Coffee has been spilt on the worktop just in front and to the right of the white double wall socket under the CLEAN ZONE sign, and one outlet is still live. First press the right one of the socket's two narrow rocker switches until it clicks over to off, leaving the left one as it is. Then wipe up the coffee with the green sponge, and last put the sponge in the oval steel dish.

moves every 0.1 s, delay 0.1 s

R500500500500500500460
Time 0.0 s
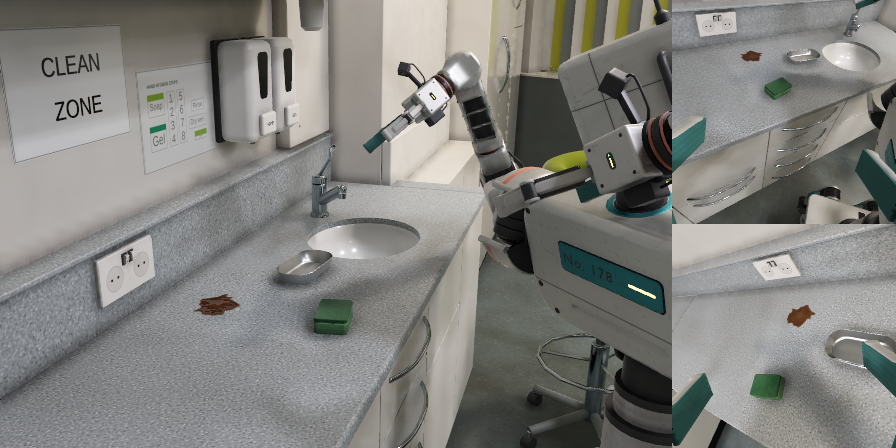C518 R518572608426555462479534592144e601607663 L566562461451553569583504556144e605595366

R496502498500500500460
R490504494501501500460
R478510487502502500500
R465515480503504499460
R454520474504506499460e467485502
R447523470505508499460e459482502
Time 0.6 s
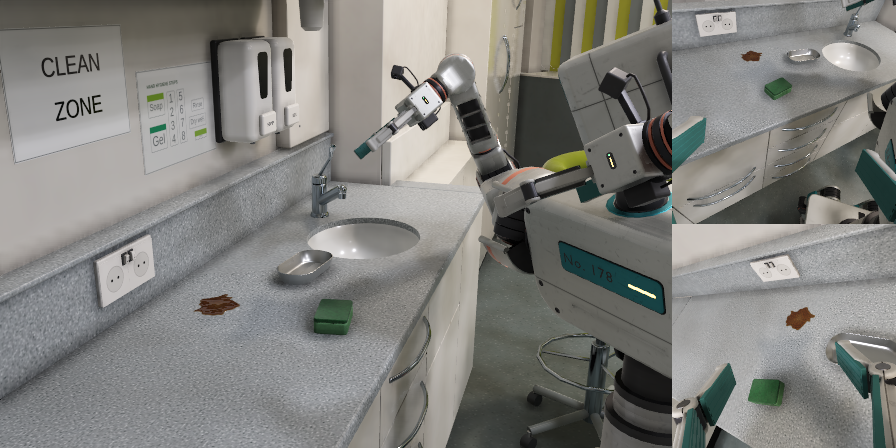C518 R509576603425557467483532593093e594604664 L566562461451553569583504556144e605595366

R444525468505509500460e452480499
R442525467506509500460e444479496
R442525466506510500460e435479491
R441525466506511500461e426484485
R442526466507511500500e416494477
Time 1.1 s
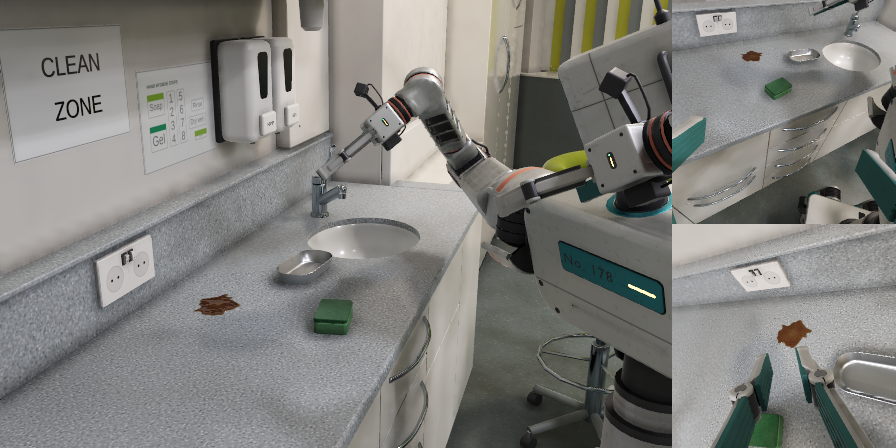C518 R486586590423560481495524597000e571595661 L566562461451553569583504556144e605595366

R442525467507511500500
R442525468507511500500
R443525468507512500500
R449523470506511500500e430514456
R459519475505509500500e453500466
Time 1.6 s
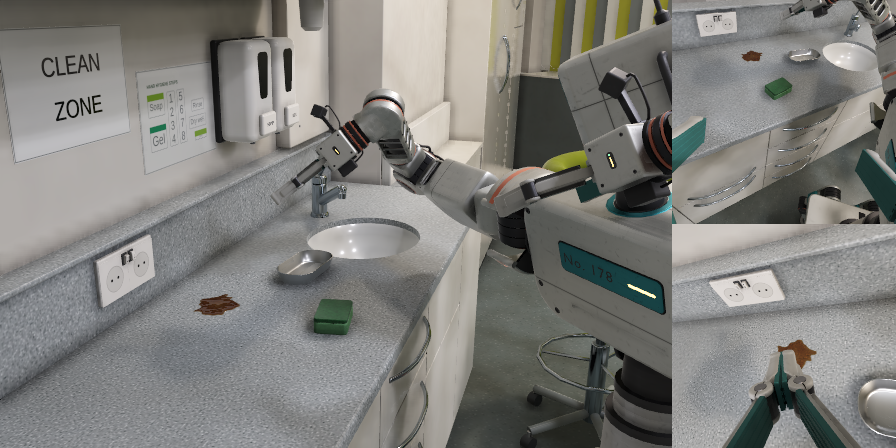C518 R463596577422562498510515598000e537600646 L566562461451553569583504556144e605595366

R469513481504507500500e472487477
R475509485504506500500e483478485
R476509487503505500500e487478487
R469513484504505500500e484475482
R460517480504507500500e478472473
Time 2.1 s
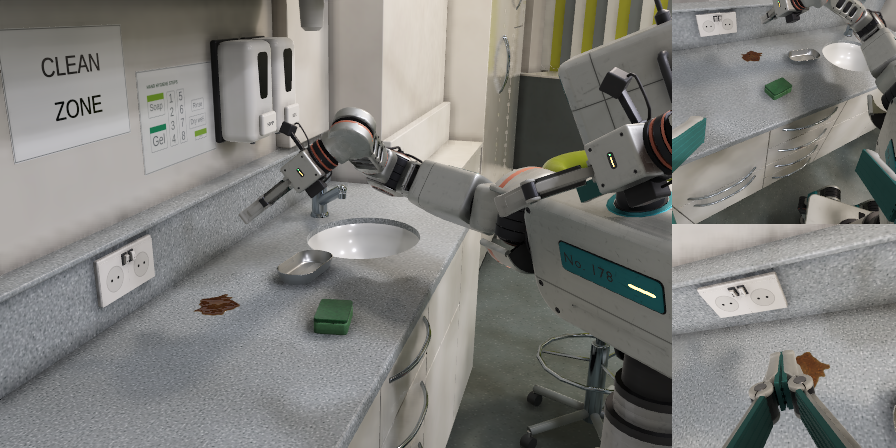C518 R451602569422563508518510598000e528593637 L566562461451553569583504556144e605595366

R451520476505508500500e472470463
R444523474506509500500e468473455
R440525476506508500500e468478451
R438527479505508500500e470482449
R440526485504506500500e476484454
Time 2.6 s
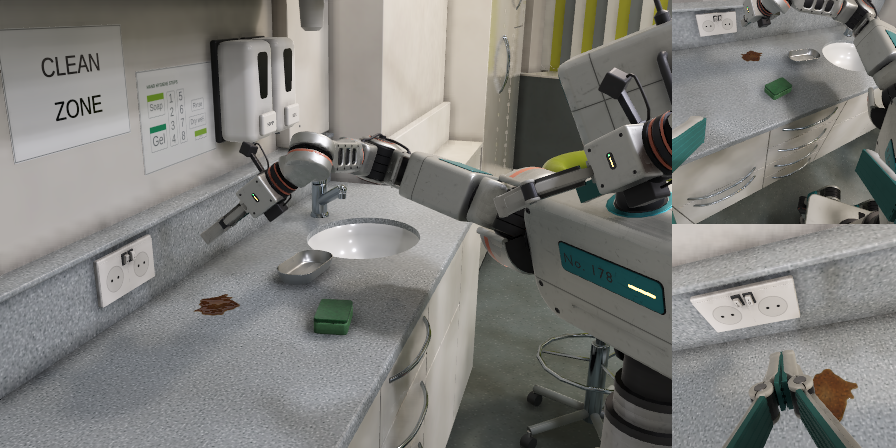C518 R429611559425562522530502596000e516582620 L565562461451553569583504556144e605595366

R444523492e482488462
R453520498e488492473
R465515502e492497483
R478509502e496498491
R489504502e498501497
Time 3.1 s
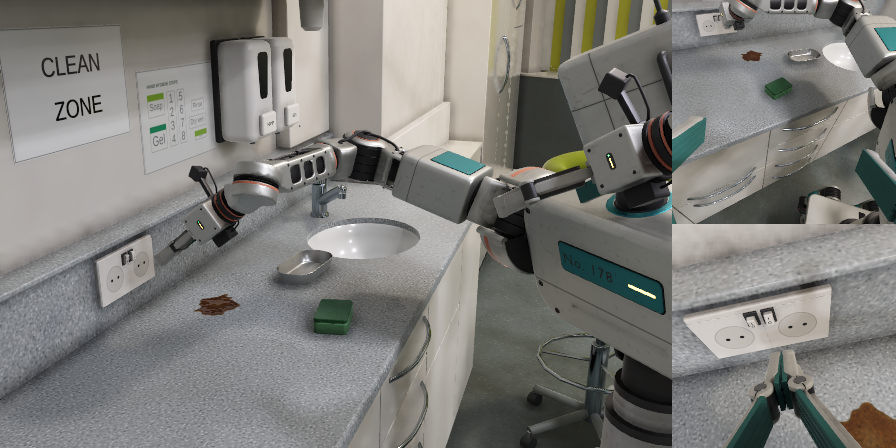C518 R412618558426562526533499594000e511579608 L565562461451553569583504556144e605595366

hold
hold
R499501500500500500500
hold
hold
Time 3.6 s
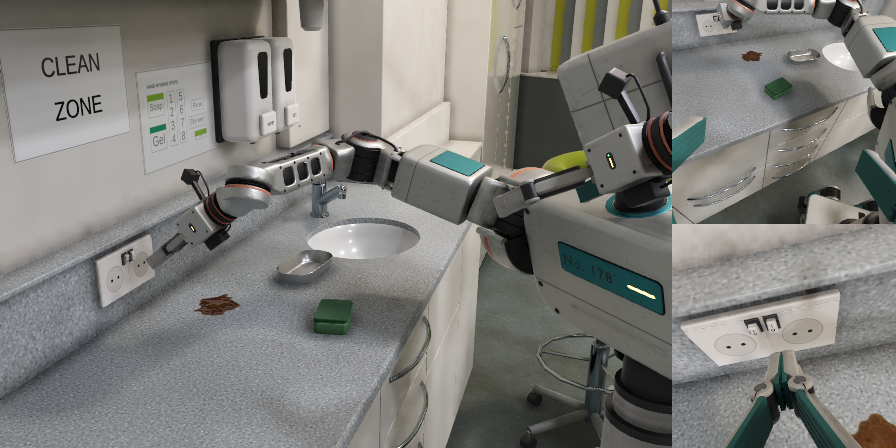C518 R411619558426562526533500595000e510579608 L566562461451553569583504556144e605595366

hold
R498500500
R496500501
R495500501
R494500501
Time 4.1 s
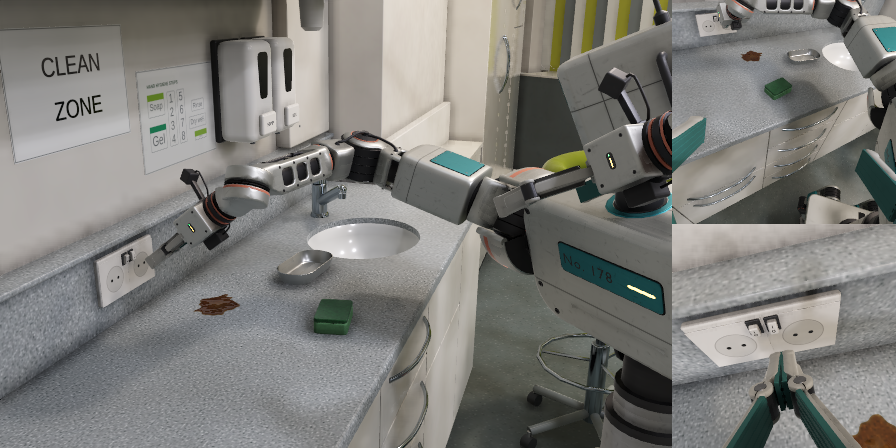C518 R410619558426562526533500595000e510579608 L566562461451553569583504556144e605595366

R493500501
R493499501
R493500501
R494500502
R494500502
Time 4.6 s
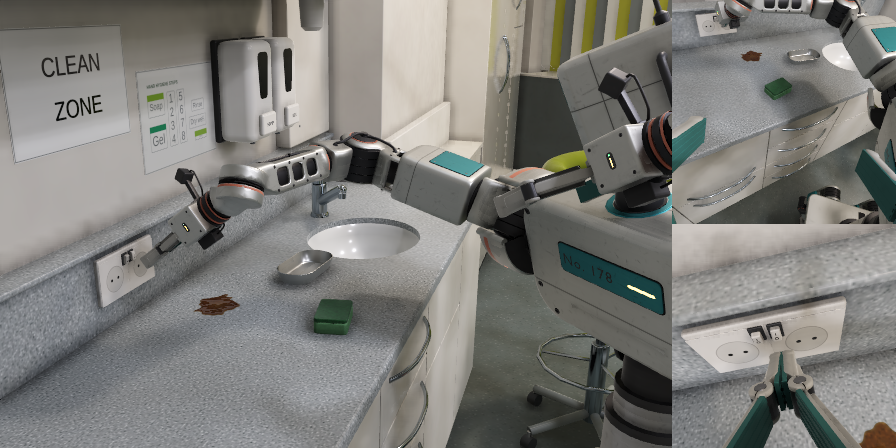C518 R407619558426562526533500594000e509579606 L566562461451553569583504556144e605595366

R494500502
R494499501
R494499501
R495499502
R495500502
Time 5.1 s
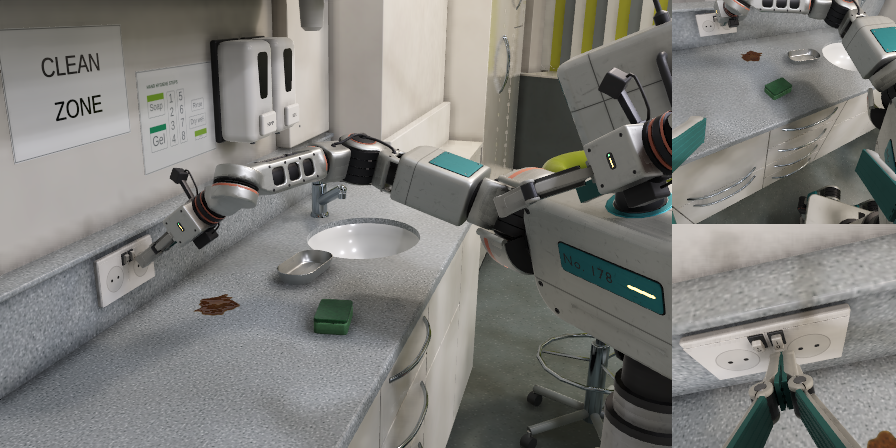C518 R405619559426562526533500595000e509580605 L566562461451553569583504556144e605595366

R496500502
R495500501
R495500502
R493500502
R492500503
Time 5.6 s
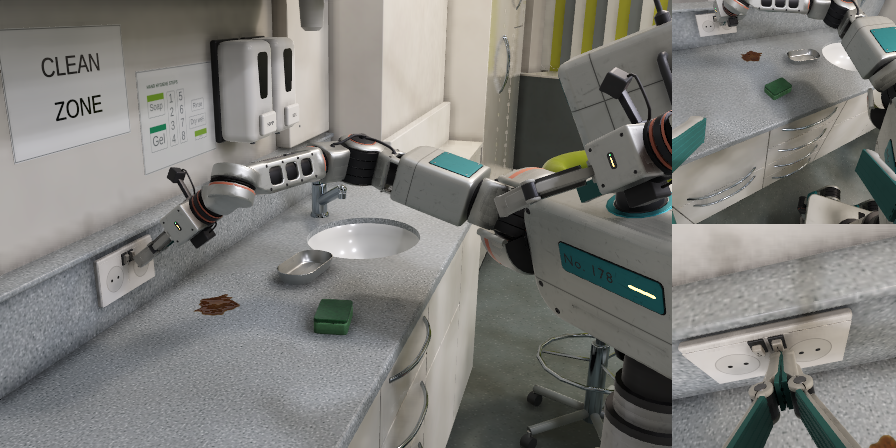C518 R404619559426562526533500594000e509580605 L566562461451553569583504556144e605595366

R500500500500500500500
R500499500500500501500
hold
hold
hold
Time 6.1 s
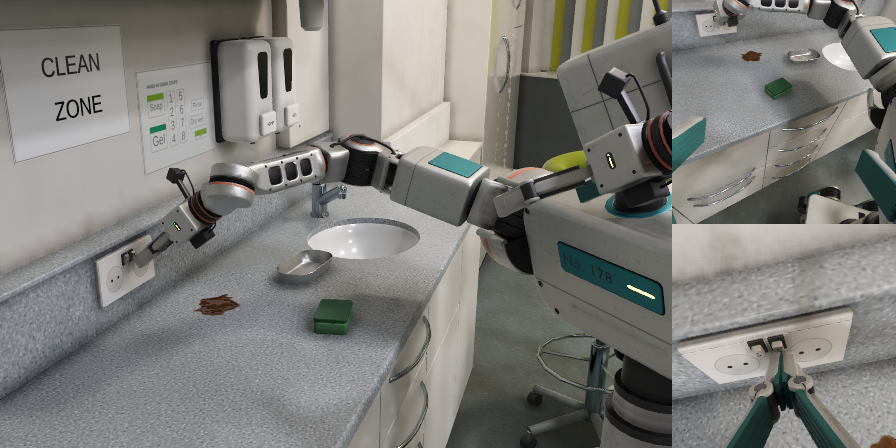C518 R404619559426562526533500594000e509580605 L566562461451553569583504556144e605595366

hold
R506500498
R513500495
R522499492
R526497491
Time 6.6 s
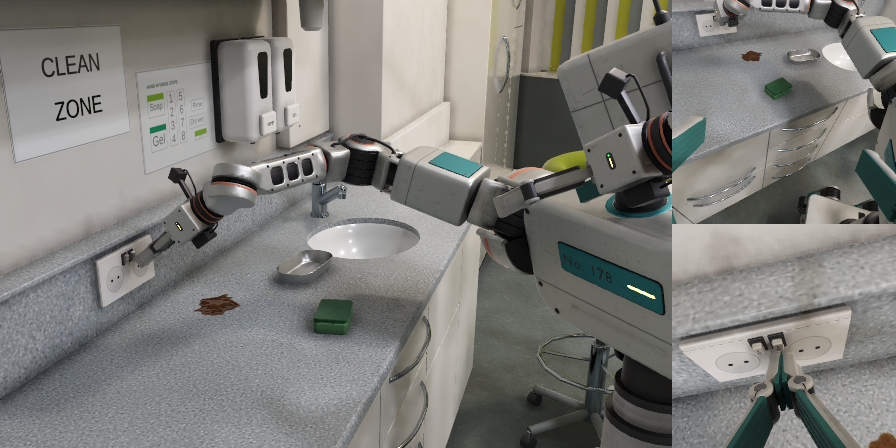C518 R406619559426562526533500594000e509580606 L566562461451553569583504556144e605595366

R520497493
R511499496500500500500
hold
R501500500
hold
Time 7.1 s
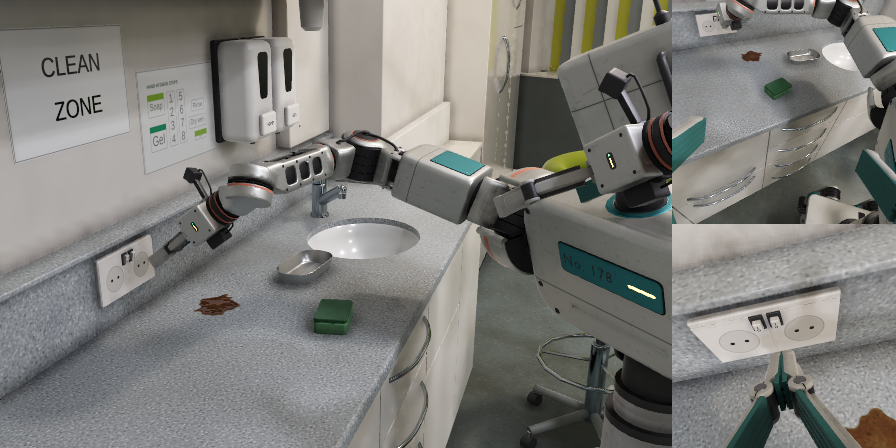C518 R412618557426562526533500594000e510579608 L566562461451553569583504556144e605595366

hold
R507500499500500500540
R516500498500499499540
R532499496500499498540
R546498495499498495540
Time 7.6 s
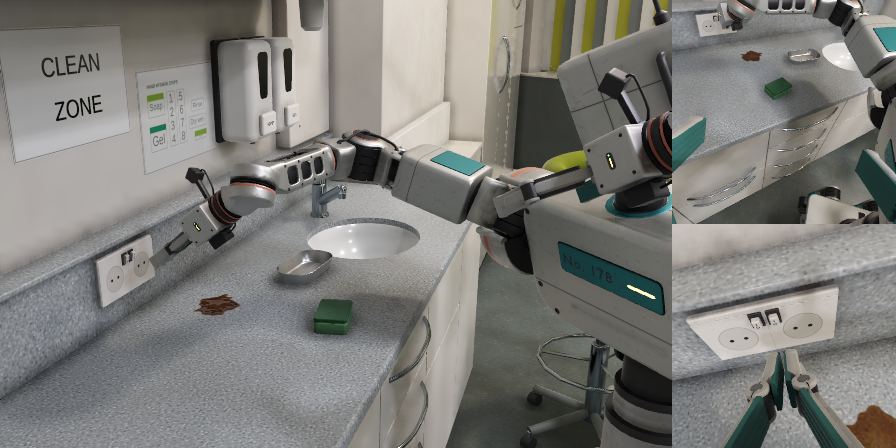C518 R416618556426562525532500595038e512578610 L566562461451553569583504556144e605595366

R557499494498497493540
R563500493498496491540
R566501493498496489540
R568503493497496488534
R568504493497495487500e516493518
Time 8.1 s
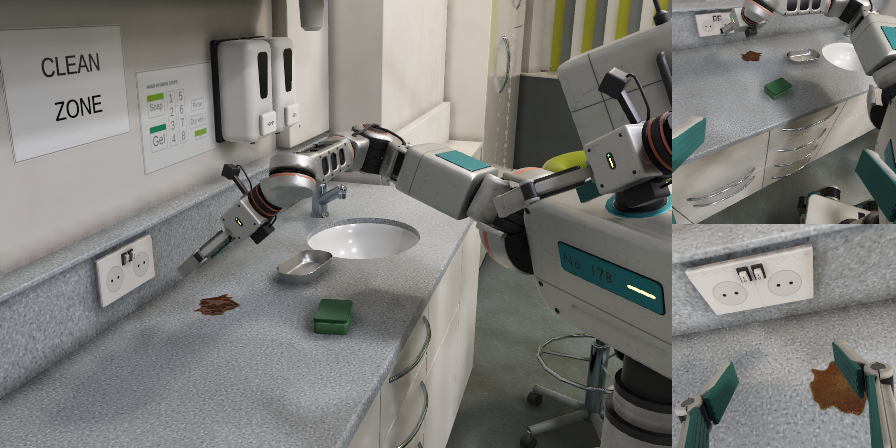C518 R441618554432570520527499596123e517576619 L566562461451553569583504556144e605595366

R569505494497495487500
R569506494497495486500
R569508495497495486500
R568510495497495486500
R567511495497495487500
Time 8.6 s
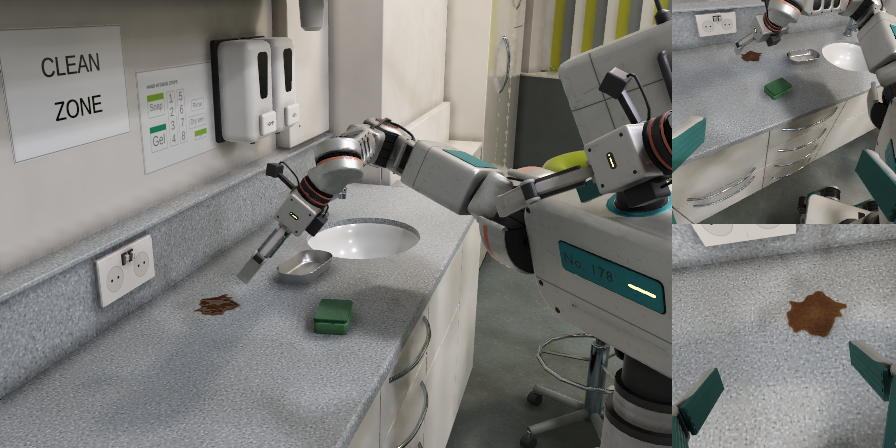C518 R468620552443582512520499598126e522575626 L566562461451553569583504556144e605595366

R568512495498495488500
R567513495498496489500
R562514496499497491500
R554513498499498492500
R542511499
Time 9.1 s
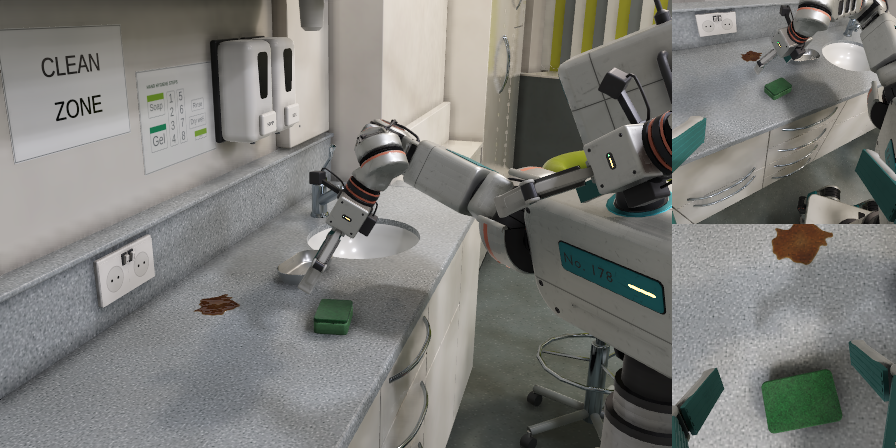C518 R492625550453588507514500599126e525576630 L566562461451553569583504556144e605595366

R529508499
R517505499
hold
hold
hold
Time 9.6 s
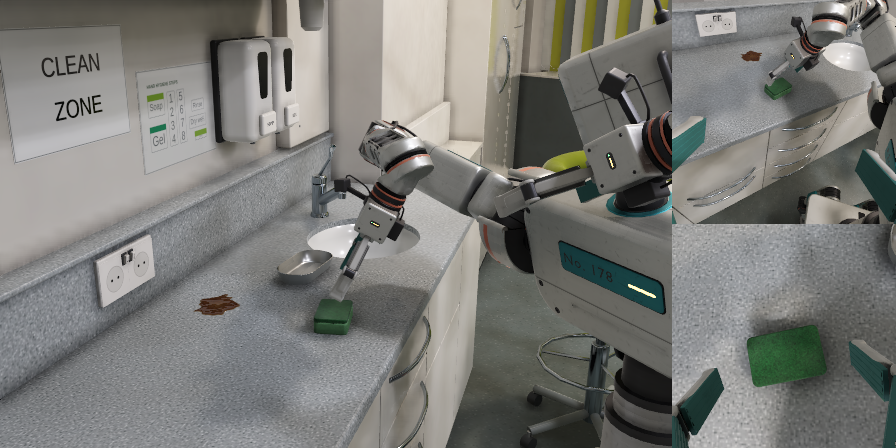C518 R501627550456590506514499599126e525577630 L566562461451553569583504556144e605595366

hold
R498505500
R496512500e500504503
R493521501e499509504
R491528502e499511504
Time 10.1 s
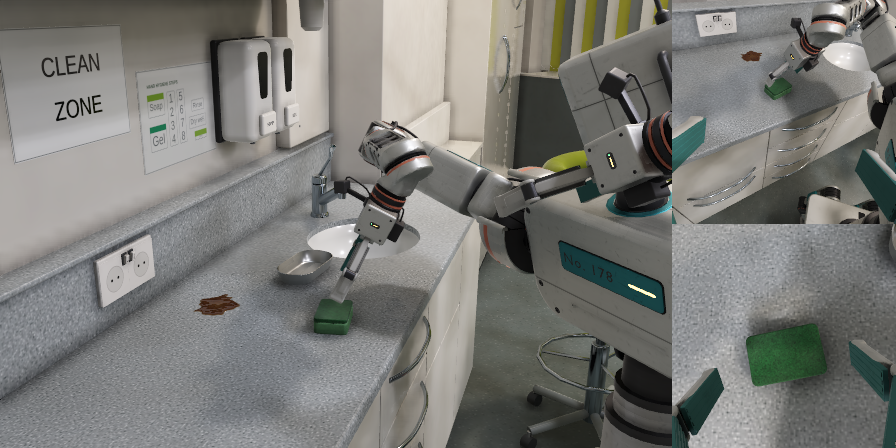C518 R501629550456590506514500599126e524578630 L566562461451553569583504556144e605595366

R490532502
R490532502
R492526501
R494518501
R497510500
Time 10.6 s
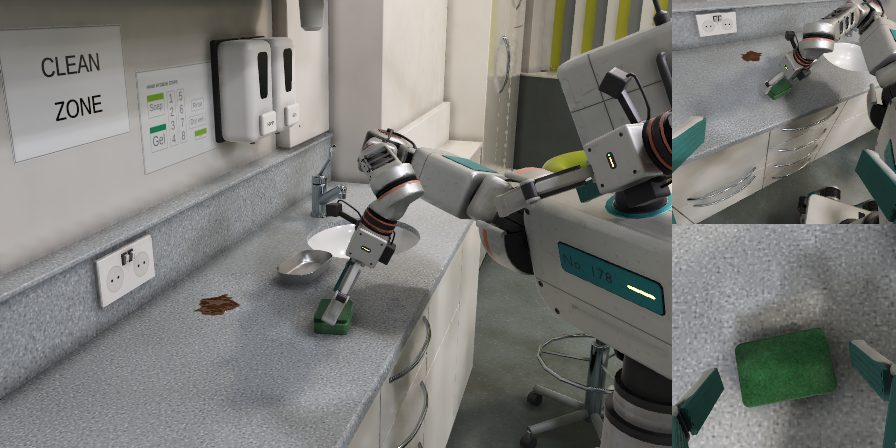C518 R497641551457590507514499599126e523583631 L566562461451553569583504556144e605595366

hold
R500502500
hold
hold
hold
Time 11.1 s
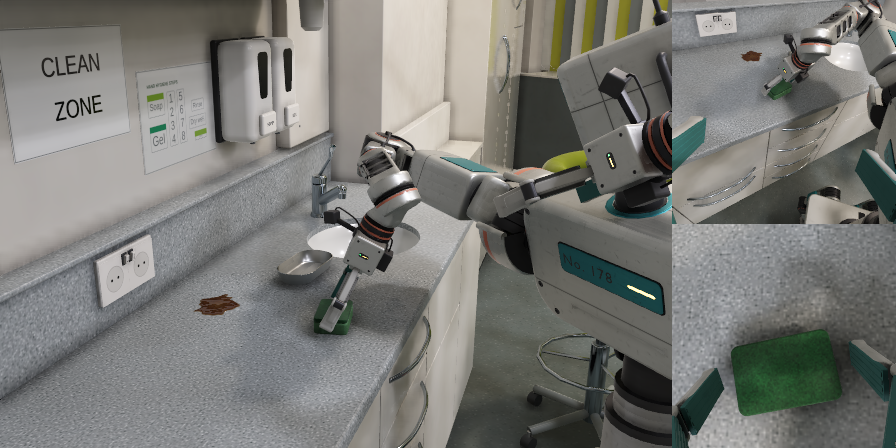C518 R496643551456590506514499599126e523584631 L566562461451553569583504556144e605595366

R500500500500499500460
R500500500500499500460
R500500500500500500460
R500500500500500500460
R500500500500500500470
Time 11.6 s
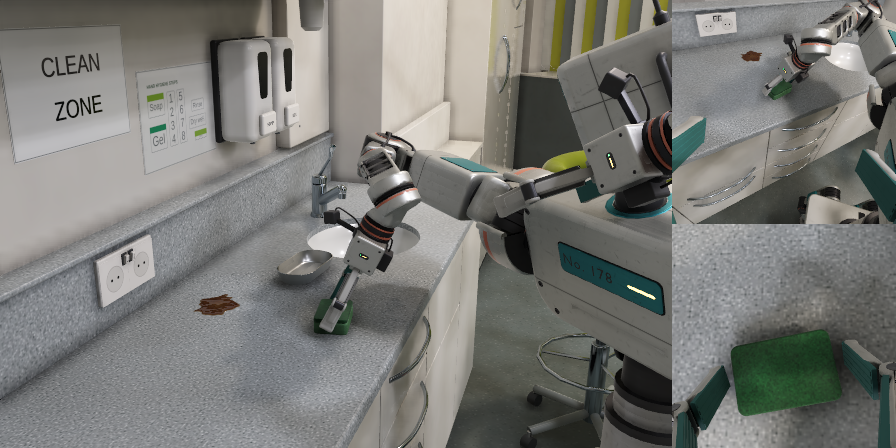C518 R496643551456590506513500599088e523584631 L566562461451553569583504556144e605595366

hold
hold
R500501500500500500493
hold
R500501500500500500490
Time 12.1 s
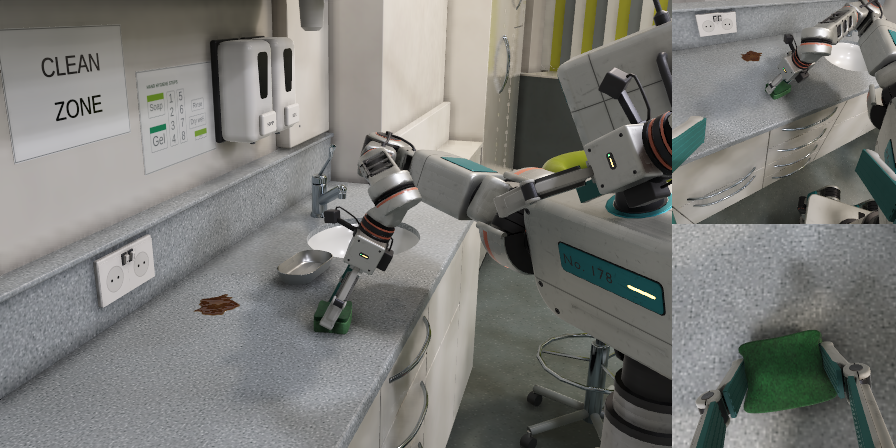C518 R496642551456590506513500599073e524584631 L566562461451553569583504556144e605595366

R499498501500500500490
R497491501500500500506
R490481501
R479468500500501500500
R465464500500502500500
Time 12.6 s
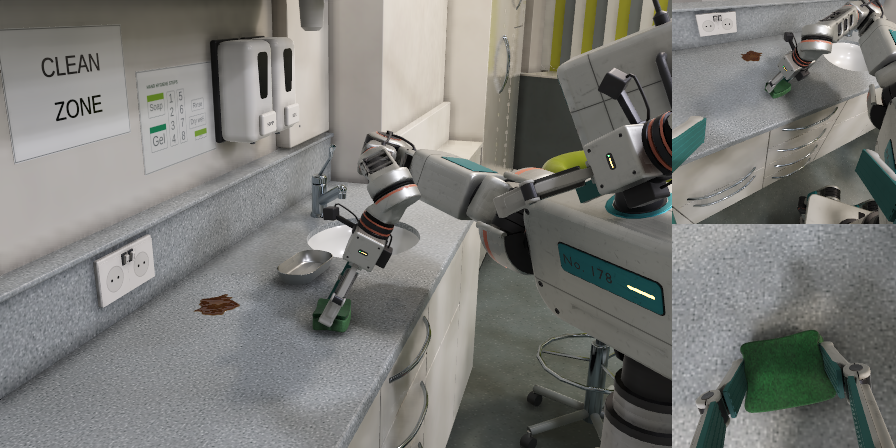C518 R494637551456590506513500599075e524582631 L566562461451553569583504556144e605595366

R451471499500503500500
R440483500500504500500
R434492501500504500500e490494486
R431497501500505500500e488495483
R431498501500505501500e486495479
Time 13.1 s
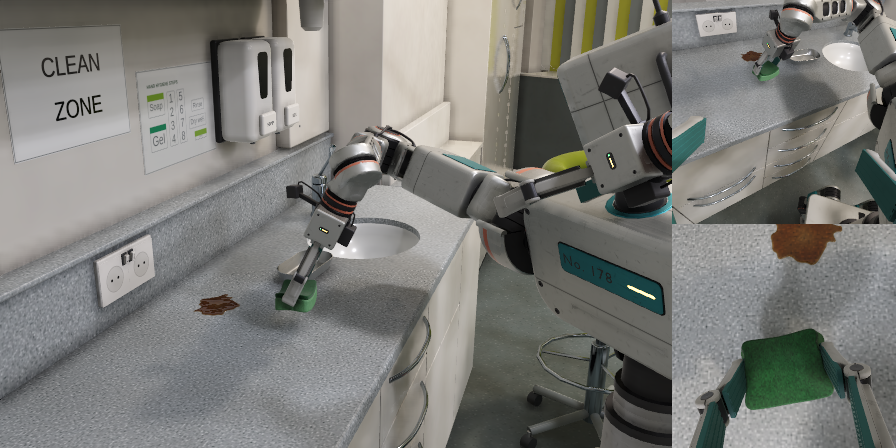C518 R471630550458590508518500598074e521579626 L566562461451553569583504556144e605595366

R430500501500505501500e484497476
R430501501500505502500
R430501501500505502500
R431503501500505502500
R434507500500504502500
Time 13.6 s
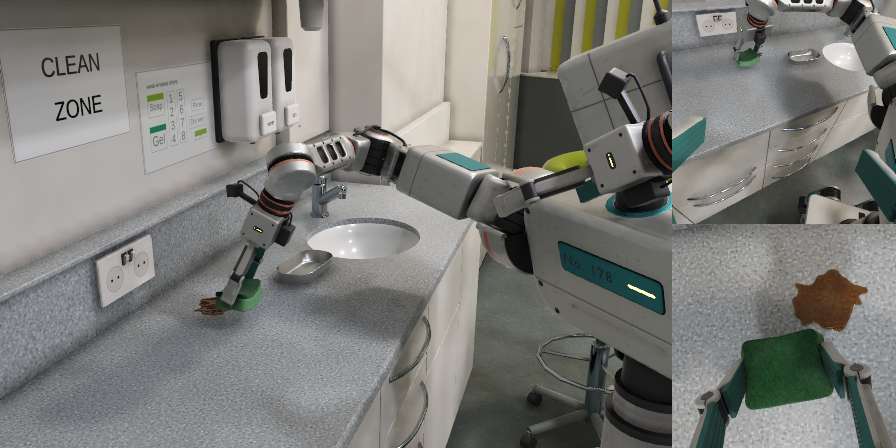C518 R446629550459590511525499597074e514578615 L566562461451553569583504556144e605595366

R440511500500503502500
R451513500
R464512501
R478509500
R489505500500500501500
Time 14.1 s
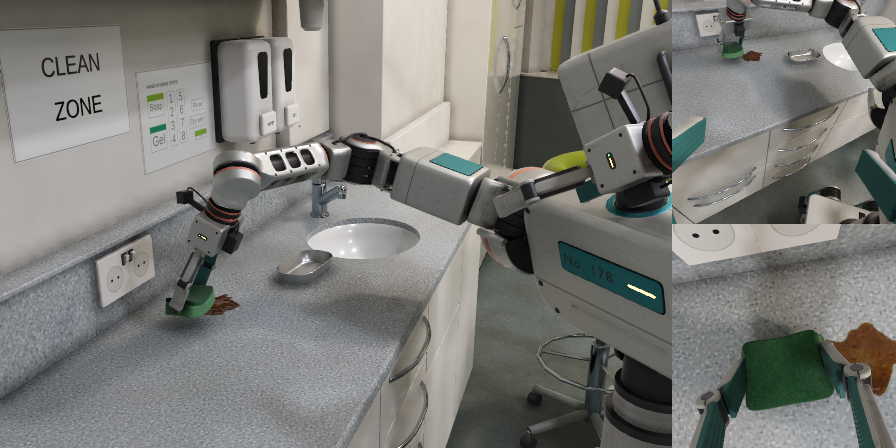C518 R424634550458590513528499596074e508581604 L566562461451553569583504556144e605595366

hold
hold
R499501500
hold
hold
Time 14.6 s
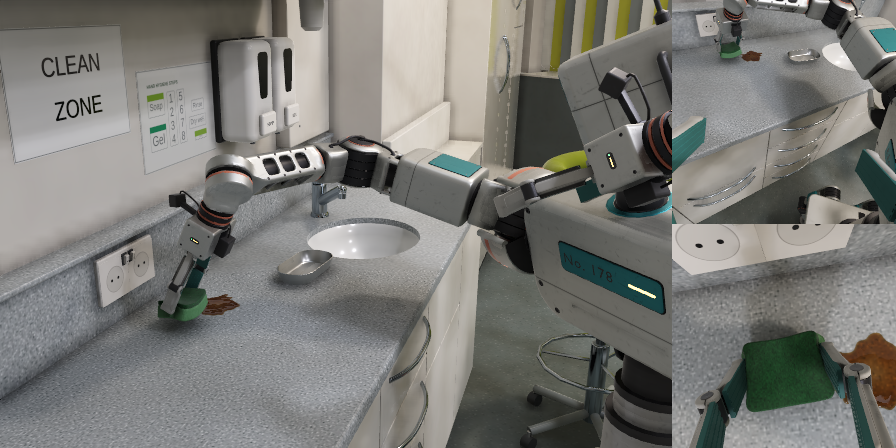C518 R423634550458590513528500596074e508581604 L566562461451553569583504556144e605595366

R501505503
R503511507
R505521515
R507526523
R509522532
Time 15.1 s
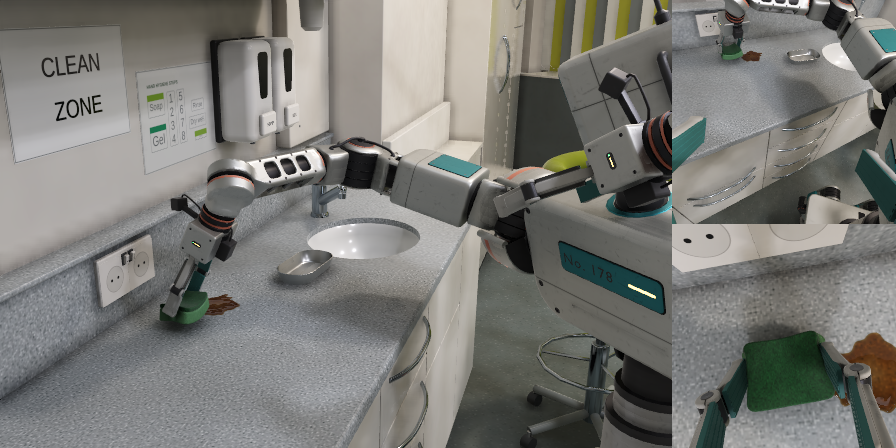C518 R424640554458590513528499596074e509584608 L566562461451553569583504556144e605595366

R512513539
R514507545500500500497
R515505547
R514504548
R515503548
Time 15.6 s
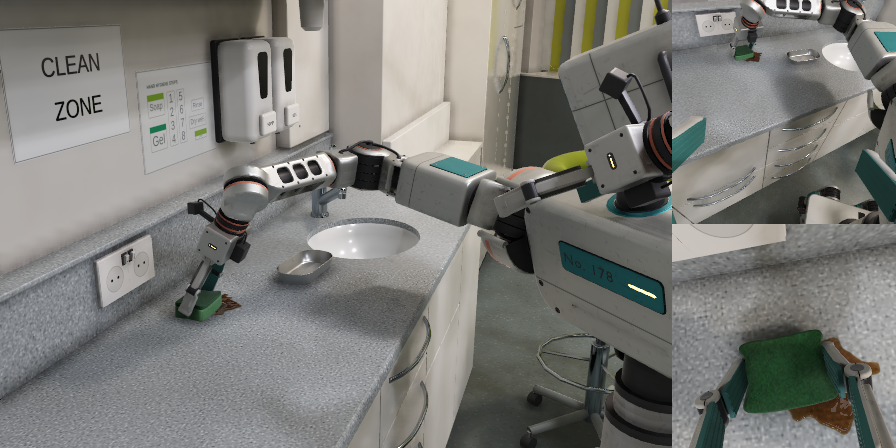C518 R429642569457589512527500596075e516587623 L566562461451553569583504556144e605595366

R518503546
R522502542
R529502526
R534502507
R526502484e503498503
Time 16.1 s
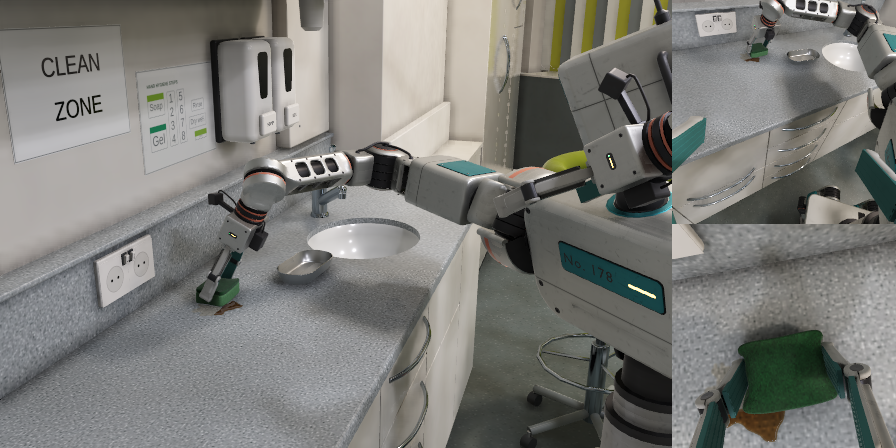C518 R437643584457589512528500596075e526591636 L566562461451553569583504556144e605595366

R513502468e490492488
R500502457e479486474
R492502453
R488502451
R487501452
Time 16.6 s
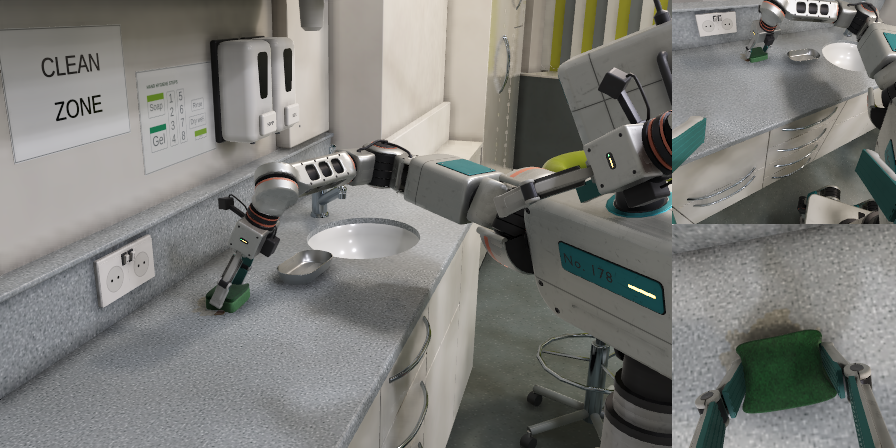C518 R440643571457589513528499596075e520587627 L566562461451553569583504556144e605595366

R487498452
R488492455
R492482466499500500500
R497472478
R500470488
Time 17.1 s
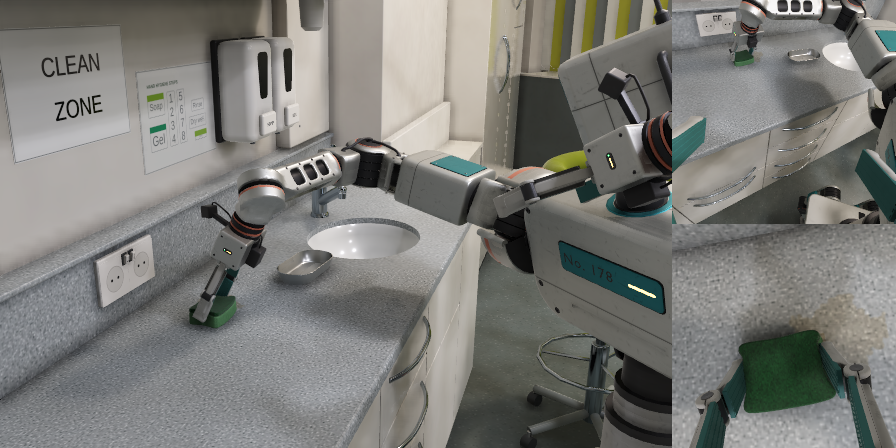C518 R436640555458590513528499596074e512583615 L566562461451553569583504556144e605595366

R502475494
R501486497
hold
R500498499
hold
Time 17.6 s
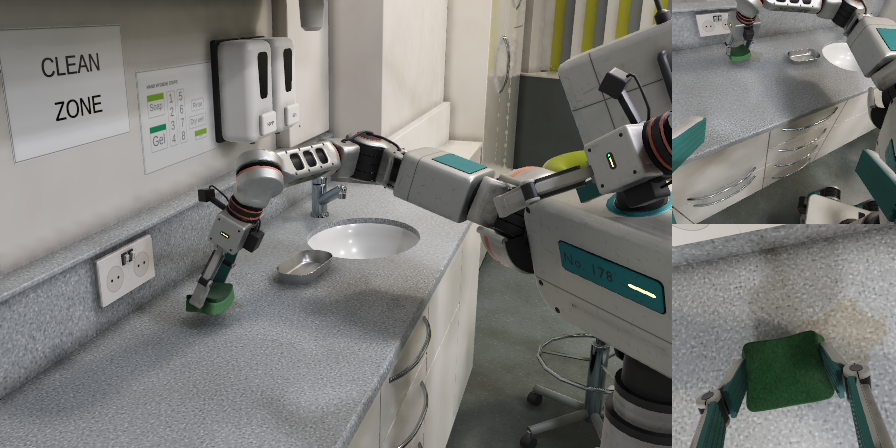C518 R436632552458590512528500596074e513580613 L566562461451553569583504556144e605595366

hold
hold
R503497505
R508493512
R516488524500501501500
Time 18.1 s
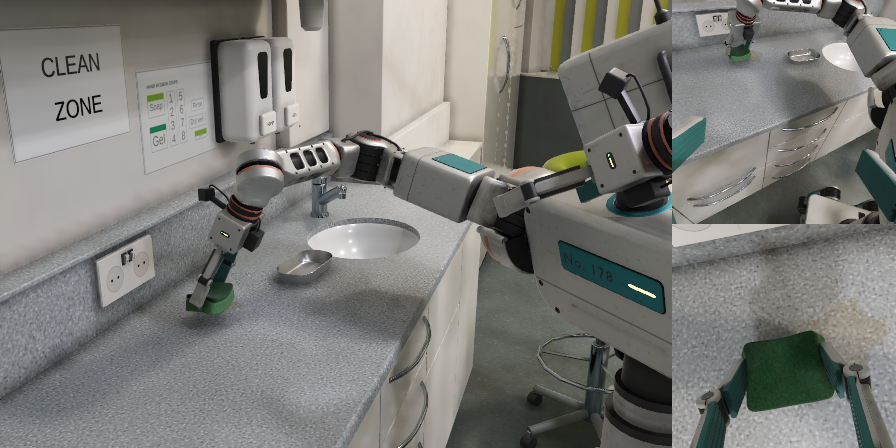C518 R437631554457590512528500596074e513580615 L566562461451553569583504556144e605595366

R525485536501503501500
R531486545501504502500
R535488551501504502500
R537493554501504502500
R537497555501505502500
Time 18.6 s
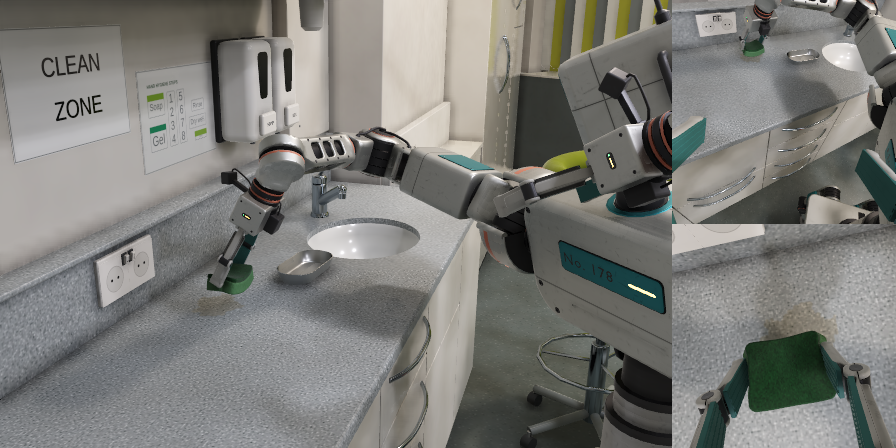C518 R447626569455588514531500595074e524582631 L566562461451553569583504556144e605595366

R537500555502505502500
R538502555502505502500
R538504555502505502500
R538504555502505502500
R538504555502505502500
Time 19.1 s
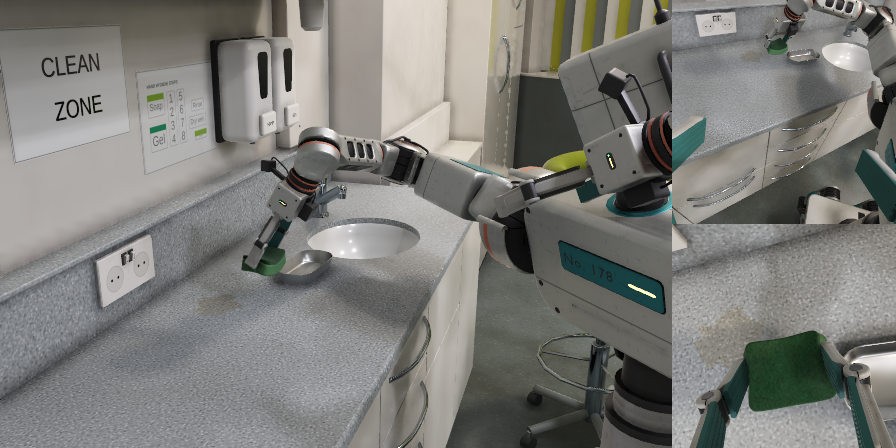C518 R463626593452586519538501593074e540594648 L566562461451553569583504556144e605595366

R537504555501505502500
R535504551501504501500e544535523 Le500500499
R531503546e542526520
R525502536e534516514
R517500526e524509509
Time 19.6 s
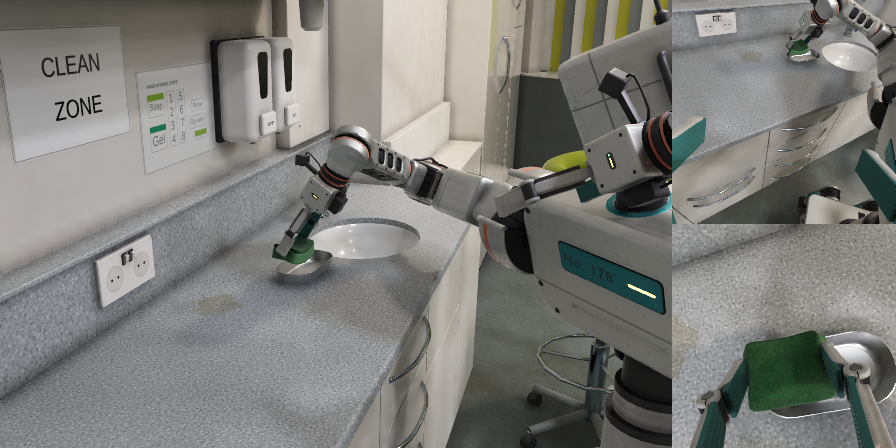C518 R476628611451585521541501591074e557608657 L566562461451553569583504556144e605595366

R510500515e513504505
Re506500502
hold
hold
hold
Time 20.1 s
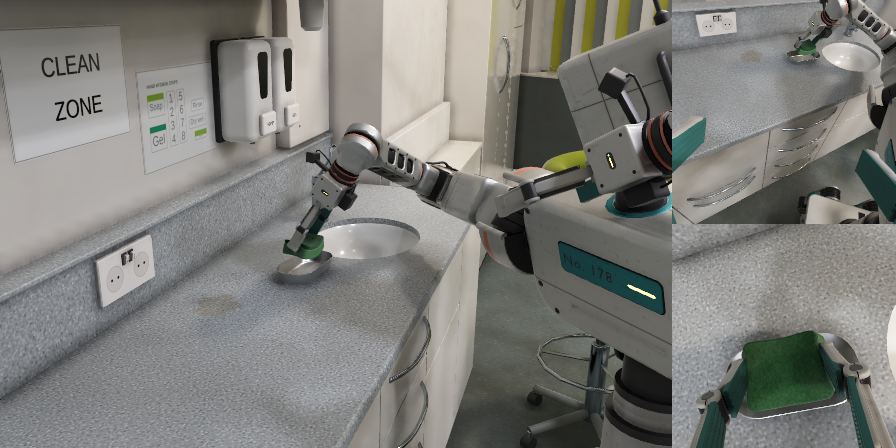C518 R479627616452585522542500591074e561609659 L566562461451553569583504556144e605595366

hold
R500505500
R500511500
R500519500e508502503
R500525500e510503503
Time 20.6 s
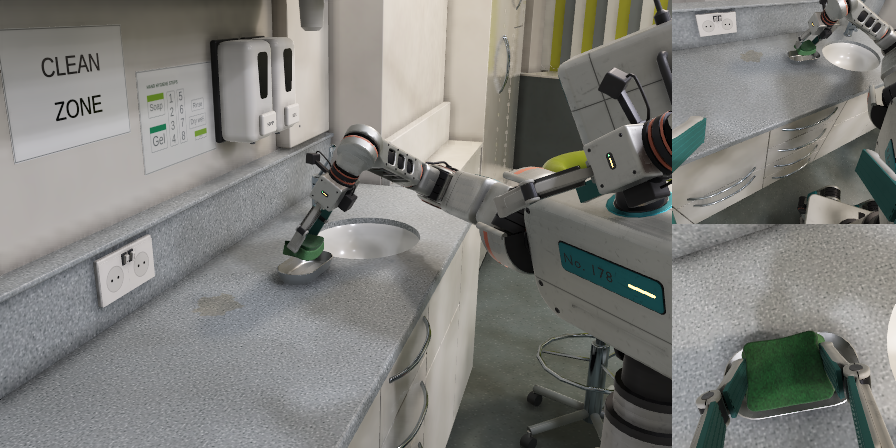C518 R479629616452585522542500591074e562609659 L566562461451553569583504556144e605595366

R500528501
R501529501
R500523500
R500517500
hold
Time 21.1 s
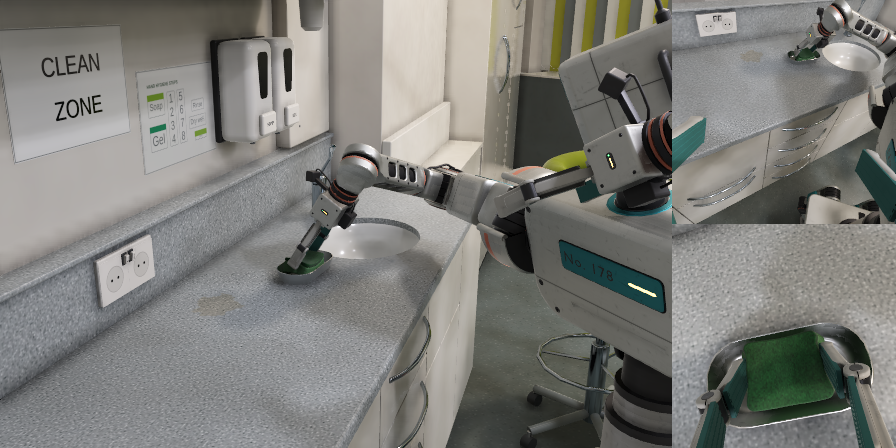C518 R479640616452585522542500591074e566611660 L566562461451553569583504556144e606595366

R500506500500500500500
R500503500
hold
hold
R500501500500500500535
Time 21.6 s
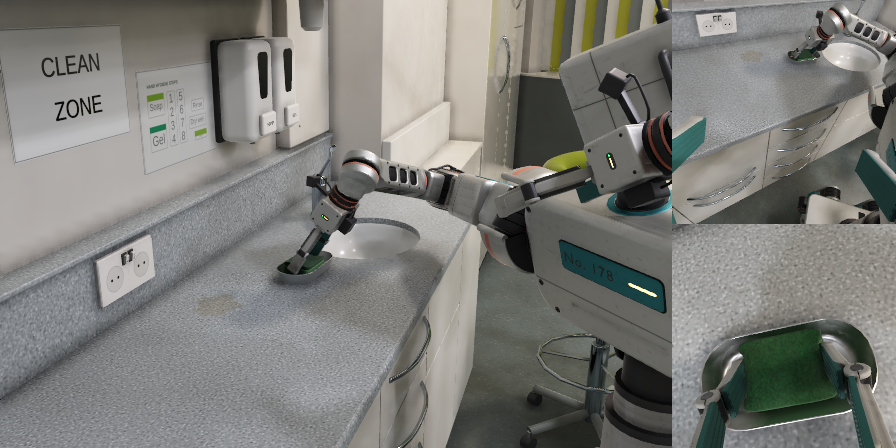C518 R479641616452585522542500591074e566611660 L566562461451553569583504556144e606595366

hold
hold
hold
R500498500
R500494500
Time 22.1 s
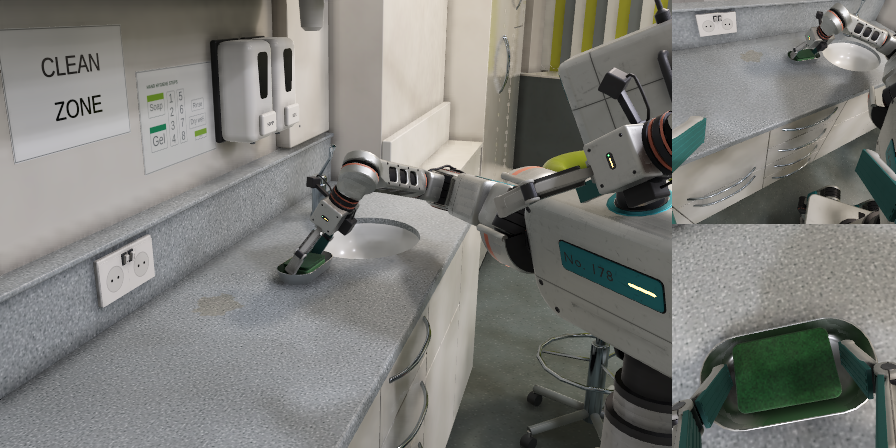C518 R479641616452585522542500591110e566611660 L566562461451553569583504556144e606595366

R501487499
R505474498
R509463496
R515455493e491481499 Le500500499
R519453490e493478499
